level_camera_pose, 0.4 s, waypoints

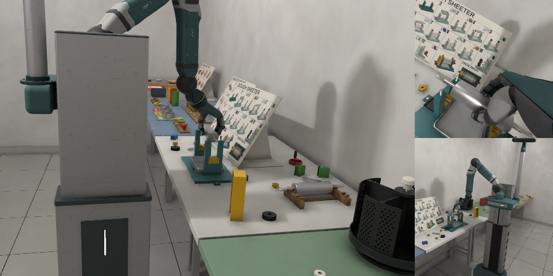R 30 381 1489, -7 97 24, 97 1 23, 33, tips 15 23 124, 21 71 125, 4 70 125. Base. Camera 1389, 2 26 96, 100 -6 0
R508595622493597524597501523033t500500500i500500500m500500500 B500500500

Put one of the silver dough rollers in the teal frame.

R508603622494597524597500524018t503528491i499480494m500491497
